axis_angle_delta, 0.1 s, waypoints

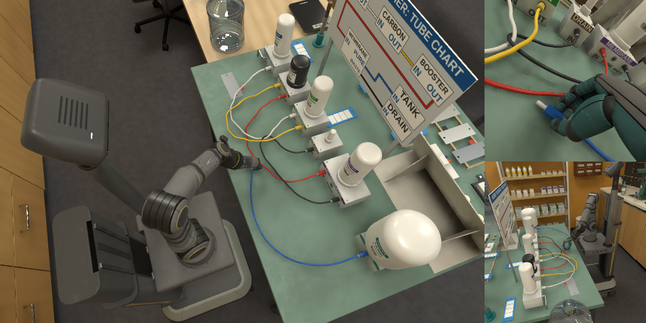R 344 204 13, 9 12 -99, 92 -38 4, 9, tips 13 30 103, 20 52 105, 5 51 104. Base. Camera 162 -207 1043, 14 39 -91, 94 -34 0

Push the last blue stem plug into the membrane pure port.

position: 0.0 0.0 0.0; gripper: 0.0; thumb: 0.2 1.6 -0.6; index: -0.1 -0.8 -0.3; middle: 0.0 -0.6 -0.2
base: 0.0 -0.1 0.0
